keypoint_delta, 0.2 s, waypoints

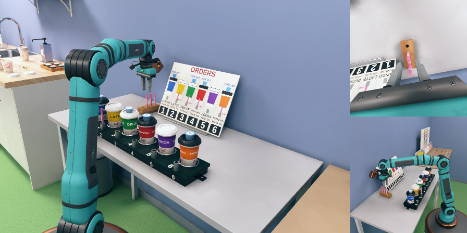R -149 433 1468, 0 100 0, -72 0 69, 35. Base. Camera 572, 1 37 93, 100 -2 0

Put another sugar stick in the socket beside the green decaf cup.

R501528499 B500500500
